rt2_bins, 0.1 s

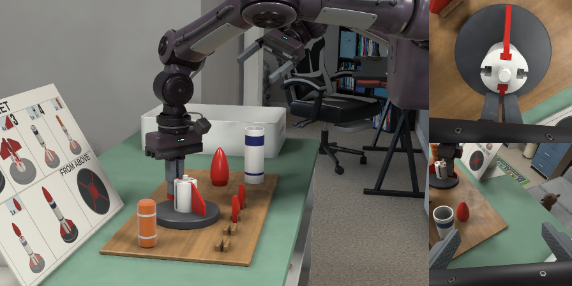R 443 -268 263, 64 57 -52, 76 -57 32, 110. L 562 139 62, 0 0 -100, 67 75 0, 4. Camera 262 1340 459, 17 -96 -24, -98 -18 0

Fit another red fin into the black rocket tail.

0 128 128 128 128 128 128 0 128 128 128 129 128 127 199
